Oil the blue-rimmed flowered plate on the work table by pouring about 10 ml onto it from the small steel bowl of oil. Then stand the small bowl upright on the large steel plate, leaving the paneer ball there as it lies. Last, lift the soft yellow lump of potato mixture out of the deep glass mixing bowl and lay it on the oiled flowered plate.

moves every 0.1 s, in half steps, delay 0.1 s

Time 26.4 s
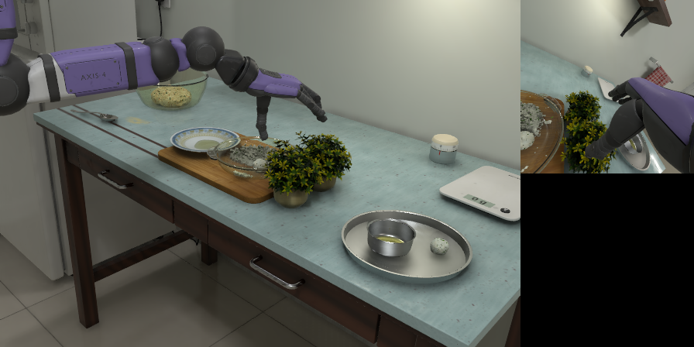C524 R513585504531594513592467522093t515490622i521604619m504605623r487606620l472601598e401554451

B576498500
B577498500
B577498500
B577498500
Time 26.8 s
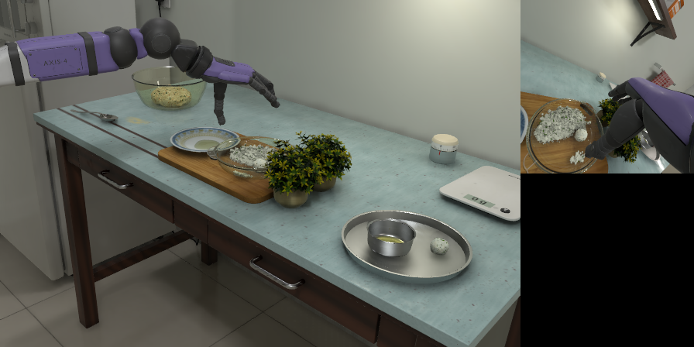C524 R490585526530594513592467522093t515490622i521604619m504605623r487606620l472601598e379554472

B576498500
B574498500
B572499500
B568499500
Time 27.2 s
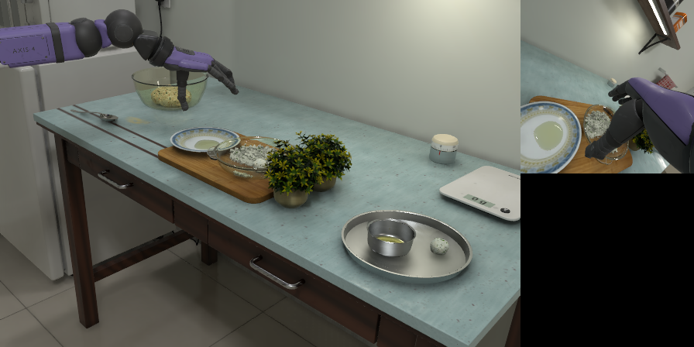C524 R469585547530594513592467522093t515490622i521604619m504605623r487606620l472601598e357554493

B564498500
B559498500
B554499500
B548499500
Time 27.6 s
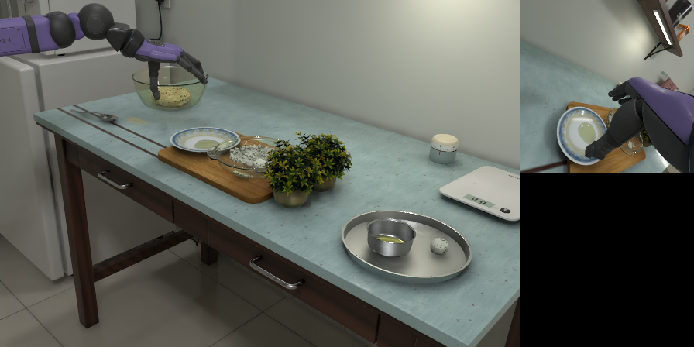C524 R450585565531594513592467522093t515490622i521604619m504605623r487606620l472601598e338554512

B542499500
B535499500
B528499500
B520500500
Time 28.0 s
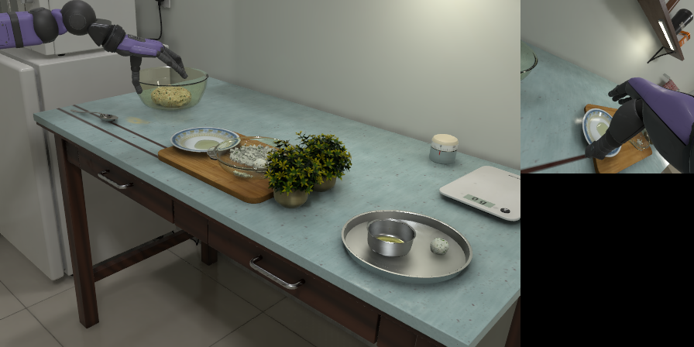C524 R438585576530594513592467522093t515490622i521604619m504605623r487606620l472601598e325554524

B512500500
hold
hold
hold
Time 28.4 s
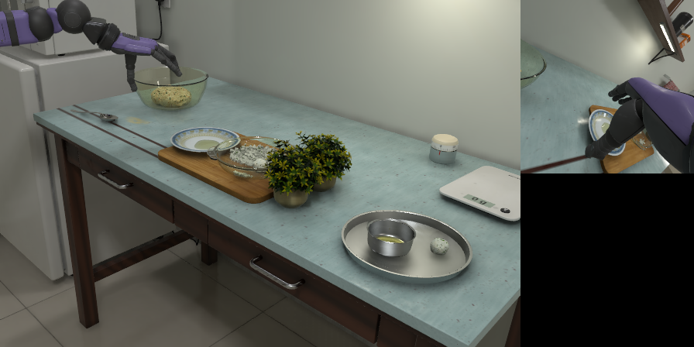C524 R435585579531594513592467522093t515490622i521604619m504605623r487606620l472601598e321554528

hold
hold
hold
hold
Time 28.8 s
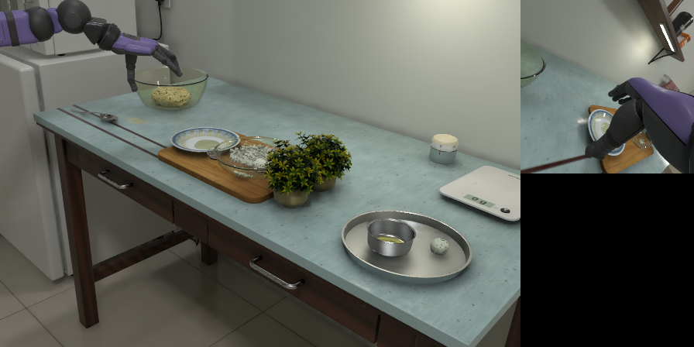C524 R435585579531594513592467522093t515490622i521604619m504605623r487606620l472601598e321554528

Rt500496499i500505498m500503499r500501499
Rt500487495i500513493m500510494r500506497l499503498
Rt499479489i500520487m500521487r500514492l499509494
Rt499480486i501522482m500521485r500521485l498516487
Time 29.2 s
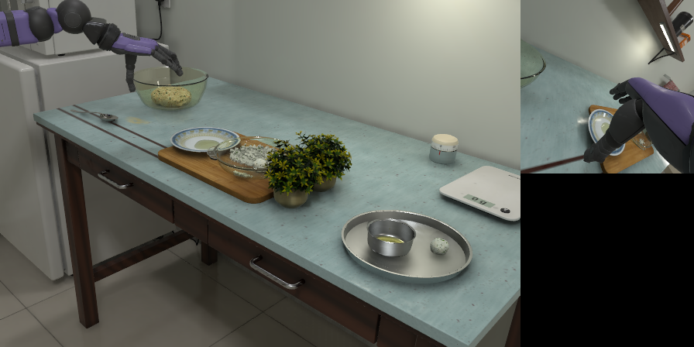C524 R435585579531594513592467522093t515481620i521613614m504612619r487610618l471603597e321554528

Rt499486488i500511489m500516486r500517487l498516485
Rt500492491i500506493r500514488l498513485
Rr500506493
hold
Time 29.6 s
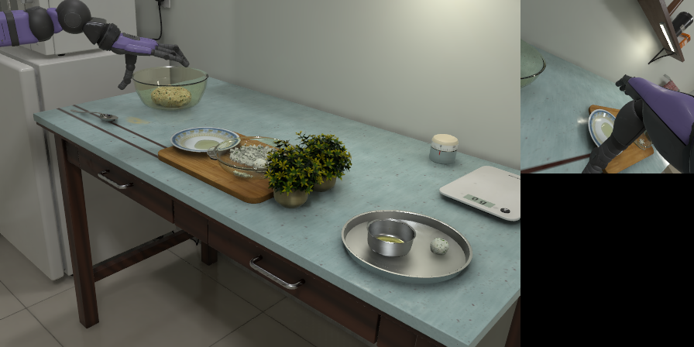C524 R435585579531594513592467522093t515463606i521630600m504632604r487631601l469622580e321554528

R500500506500498500500t500504502i500494505m500494505r500491507l502495506
R499500525497492503500t500509508i500487511m500488511r500488510l503491511
R499500552493486506500t500512510i500488510m500488510r500489509
R500498579492480509500t500506505i500499500m500500499r500497503l501497503
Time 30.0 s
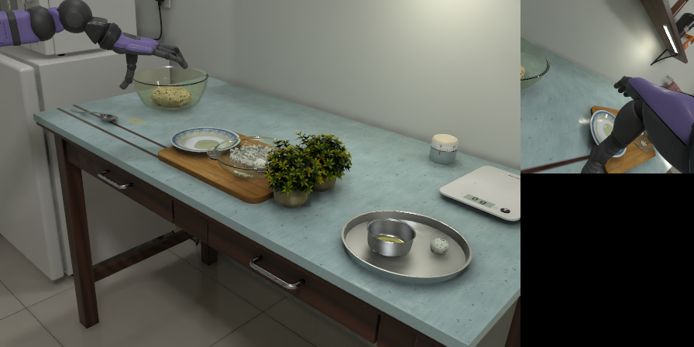C524 R435585582529595513591469526093t515469610i521622607m504624611r487623608l471617586e322554528

R497498597491474513500t501510506i500496502m500497501r500498502l500498502
R498498605489470514500t500502501i500498502m500498502l500499501
R497498609489470514500t500503502i500499501m500499501
R497500609489470514500t500507504i500497502m500498501
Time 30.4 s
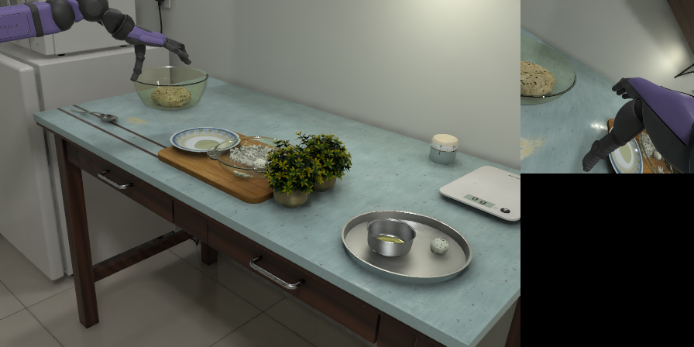C524 R434585601519598510587478544093t515477616i521618610m504620613r487620611l471614588e332554535

R496500607489472514500t500498499i500499501m500499501
R498502607489472512500t500499499i500499501m500499501
R496508607491474511500t500505502i500496502m500497501
R496514607493478510500t500498498i500501499m500500501
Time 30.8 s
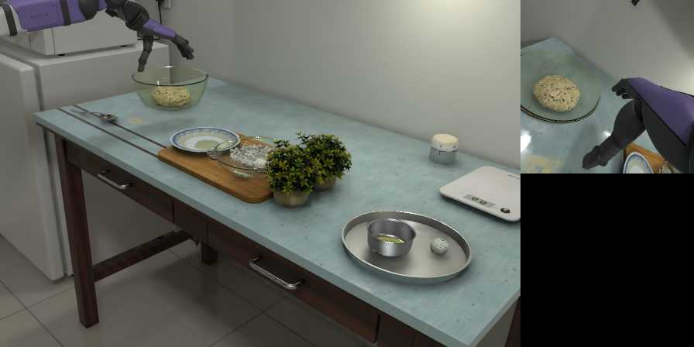C524 R433586623509599505578490562093t515478617i521616611m504619614r487619611l471614589e344550547

R496516606495482510500i500502499
R496518601496484507500m500501500
R497520590495486506500
R496518572497490503500
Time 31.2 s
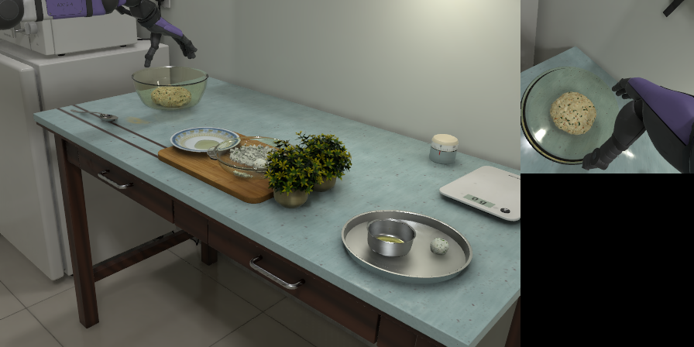C524 R432589644502600501570498571093t515478616i521618610m504619615r487619611l471614589e355542560

R496512551499494502500
R497508526
hold
hold
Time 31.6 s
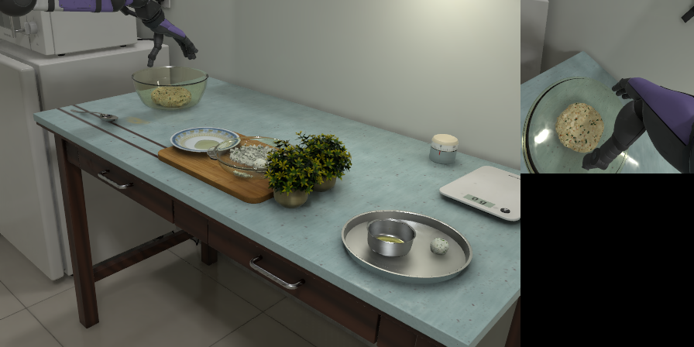C524 R432592653500600500567500574093t515478616i521618610m504619615r487619611l471614589e360536569

hold
hold
hold
R497522503500498500500
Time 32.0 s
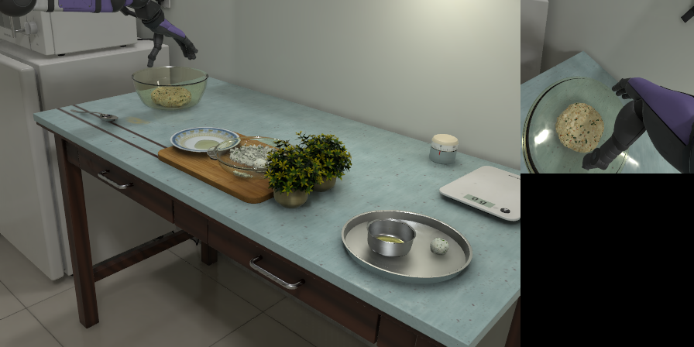C524 R432592653500600500567500574093t515478616i521618610m504619615r487619611l471614589e360536569

R496548507
R494576508
R496588507
R497586503
